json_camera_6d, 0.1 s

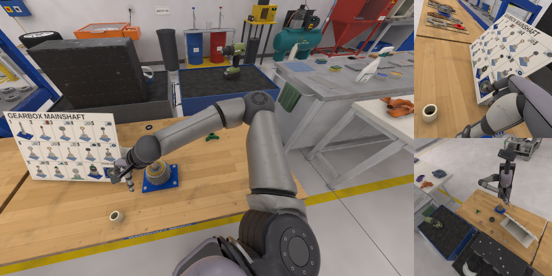R -277 141 457, -25 87 42, -81 -43 40, 54, tips 12 -6 105, 12 84 105, 5 37 63, -8 34 55. Base. Head -35 48. Camera 585, 0 -67 -74
{"arm": {"position": [-0.277, 0.141, 0.457], "rotation": [-0.529, 0.243, -0.813, -0.810, -0.431, 0.398], "gripper": 0.054, "thumb": [0.012, -0.006, 0.105], "index": [0.012, 0.084, 0.105], "middle": [0.005, 0.037, 0.063], "ring": [-0.008, 0.034, 0.055]}, "base": [0.000, 0.000, 0.000], "head": [-0.613, 0.837]}

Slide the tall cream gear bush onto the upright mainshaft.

{"arm": {"position": [-0.295, 0.194, 0.463], "rotation": [-0.453, 0.264, -0.852, -0.863, -0.372, 0.343], "gripper": 0.054, "thumb": [0.012, -0.006, 0.105], "index": [0.012, 0.084, 0.106], "middle": [0.005, 0.037, 0.063], "ring": [-0.008, 0.035, 0.055]}, "base": [0.000, 0.000, 0.000], "head": [-0.610, 0.836]}
